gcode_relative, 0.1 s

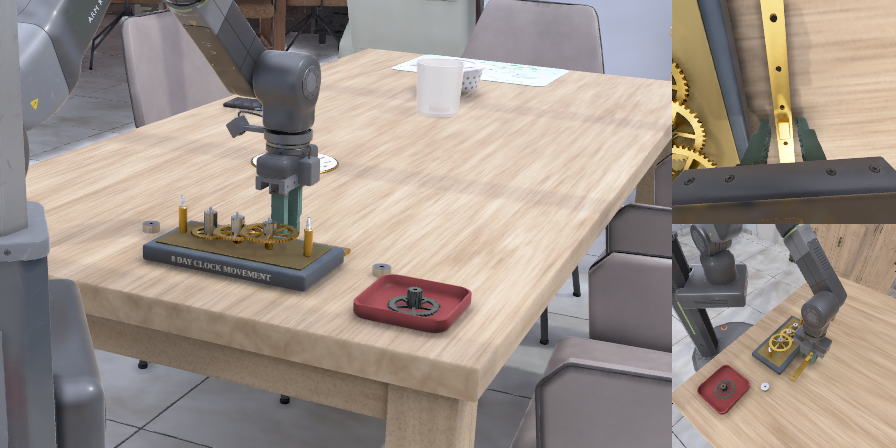R 410 -446 780, 1 0 -100, 75 -66 1, 31. Base. Camera -1093 -39 1301, 90 -29 -31, -29 -95 4

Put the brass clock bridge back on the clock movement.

G91 G1 X0.0 Y0.0 Z0.0 A0.0 B0.0 C0.0 S0.1
